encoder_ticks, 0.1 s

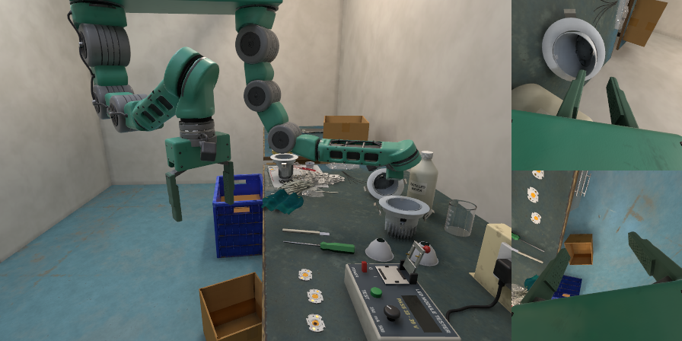R joints -27 0 68 41 127 139 -51, 476 5 244, 0 1 -100, 41 -91 0, 104. L joints 52 5 12 74 76 120 142, 106 719 139, -77 45 -46, -39 23 89, 36. Torso joints 365. Base. Camera 1005 -5 480, -93 21 -31, 22 97 -3
1743,2048,2824,2510,3491,3632,1472,104,2640,2109,2179,2888,2917,3414,3663,36,365,0,0,2048

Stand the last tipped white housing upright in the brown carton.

1743,2048,2824,2510,3491,3632,1472,104,2655,2111,2170,2881,2934,3384,3685,36,365,0,0,2048
